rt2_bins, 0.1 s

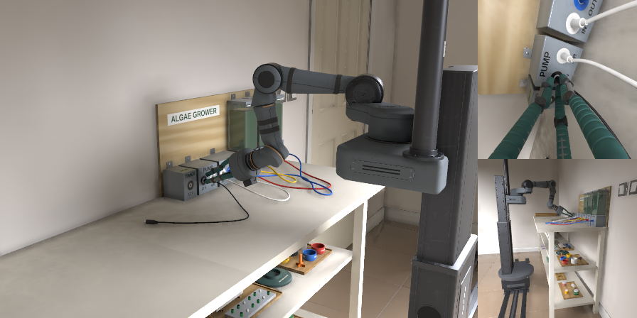R 706 -32 924, 90 -4 -43, -25 -86 -45, 16. Base. Camera -342 1322 1414, 55 -80 -24, -83 -56 -1

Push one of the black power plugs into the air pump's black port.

0 132 128 128 128 128 128 255 128 128 128
